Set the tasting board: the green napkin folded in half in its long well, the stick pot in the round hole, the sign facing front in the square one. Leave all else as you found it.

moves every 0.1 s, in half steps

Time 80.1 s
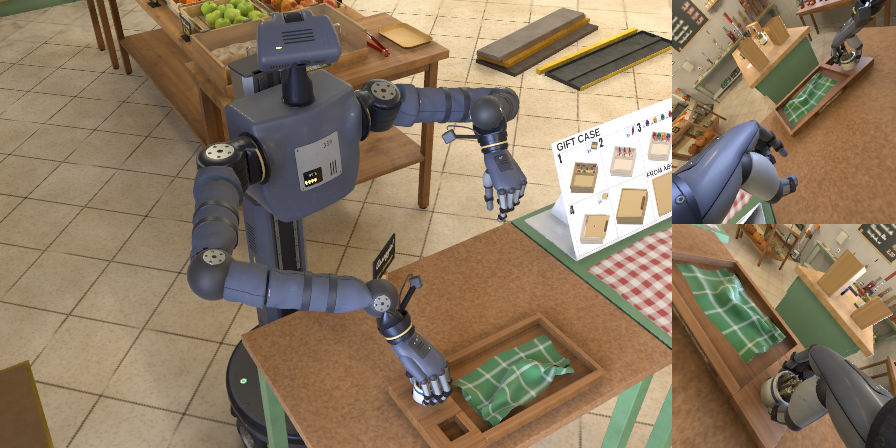C539 R538781470500600501580501440041t515519624i521574626m504574625r488568621l472570609e438718485 L583743561500600500464500593017t515476624i515431625m507457574r490460566l479461559e601727653

R500508502
R500498500
hold
hold
hold
hold
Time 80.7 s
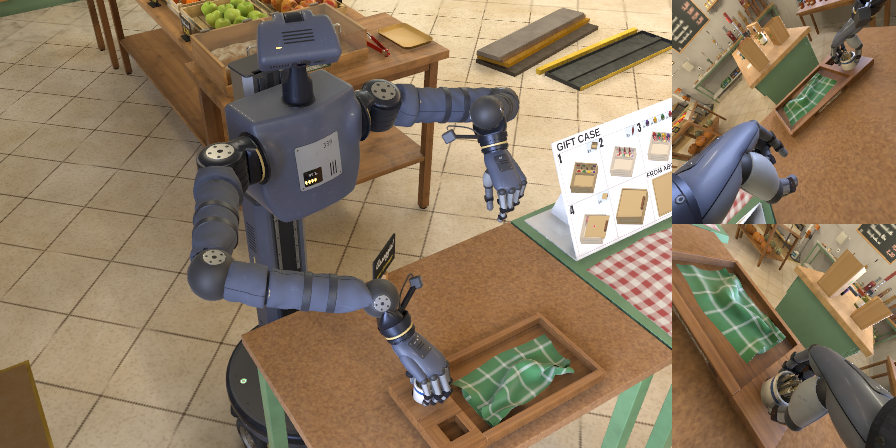C539 R538781470500600501580501440041t515519624i521574626m504574626r488568621l472570609e438718485 L583743561500600500464500593017t515476624i515431625m507457574r490460566l479461559e601727653

hold
R500500500t501515497i500490498m500494498
Rt500506499i500496499m500498499
Rt500499500i500501500m500501500r500501500l500501500
Rt500498500i500502500m500502500r500502500l500502500
Rt500497500i500503500m500503500r500504500l500504500
Rt500497500i500504500m500504500r500505500l500505500
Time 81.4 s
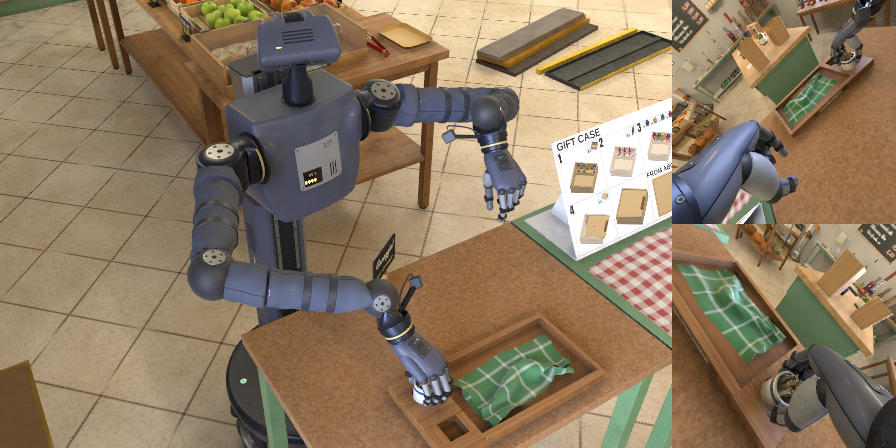C539 R538781470500600500580500440045t515516624i521576626m504576625r488569621l472571609e438718485 L583743561500600500464500593017t515476624i515431625m507457574r490460566l479461559e601727653

R498500500t500491500i500510500m500509500r500516500l500516500
Rt500493500i500508500r500513500
Rt500496500r500510500
hold
R500498502
